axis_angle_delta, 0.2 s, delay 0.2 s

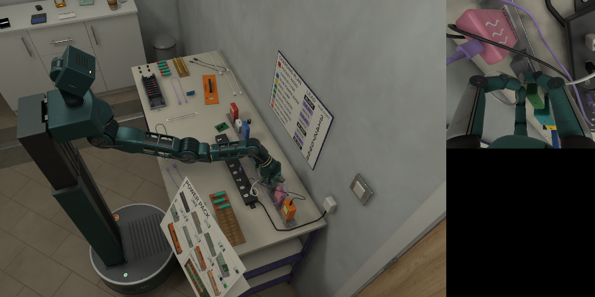R 723 -266 77, 26 8 -96, -54 84 -8, 6, tips 0 -9 136, 15 8 153, -8 4 136. Base. Camera 204 -963 1298, 23 59 -77, 94 -35 1

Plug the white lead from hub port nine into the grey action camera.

position: -0.2 0.1 -0.4; rotation: 0.28 0.96 0.00 1.3; gripper: 0.1; thumb: 0.0 1.2 -0.9; index: -0.4 -0.2 0.0; middle: 1.6 -0.9 -1.4
base: 0.0 0.0 0.0
